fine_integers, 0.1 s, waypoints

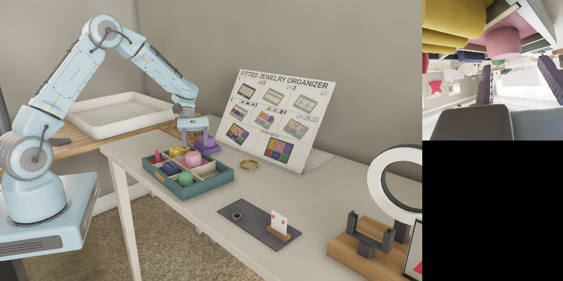R 501 122 85, -9 -70 -71, 99 -13 0, 58. Camera 443 -840 481, 13 92 -37, 99 -16 -5
50110,12218,8474,18908,16613,-7798,5768

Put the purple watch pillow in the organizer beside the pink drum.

51252,13927,8997,19094,17941,-6417,5768
